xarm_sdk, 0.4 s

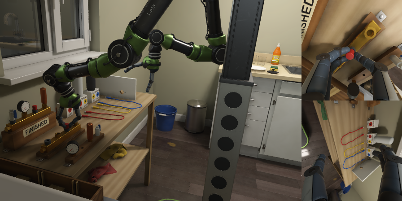R 350 -108 1048, 61 1 -79, 79 0 61, 126, tips 0 -75 146, 12 74 147, -12 74 147. L 570 189 878, 12 8 -99, -80 -58 -15, 7, tips 0 11 142, 12 -13 145, -12 -12 145. Base. Camera -87 1045 1377, 28 -90 -34, -95 -32 5
right.set_servo_cartesian([350.1, -107.7, 1047.7, 142.6, -0.3, 90.1])
right.set_gripper_position(850)
right.move_thumb(0.0, -74.9, 145.6)
right.move_index(11.5, 73.7, 146.7)
right.move_middle(-11.5, 73.7, 146.7)
left.set_servo_cartesian([569.7, 189.5, 877.9, -171.6, -0.6, -54.5])
left.set_gripper_position(45)
left.move_thumb(0.0, 11.1, 142.4)
left.move_index(11.5, -12.9, 145.2)
left.move_middle(-11.5, -12.4, 145.0)
base.move(0.0, 0.0, 0.0)

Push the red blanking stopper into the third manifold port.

right.set_servo_cartesian([351.8, -107.2, 1047.7, 142.7, -0.3, 90.1])
right.move_index(11.5, 73.6, 146.8)
right.move_middle(-11.5, 73.6, 146.8)
left.set_servo_cartesian([569.8, 189.7, 879.9, -171.9, -0.5, -54.4])
left.set_gripper_position(0)
left.move_thumb(0.0, -18.7, 123.9)
left.move_index(11.5, 13.9, 131.5)
left.move_middle(-11.5, 12.7, 132.3)
base.move(0.1, 0.0, 0.0)
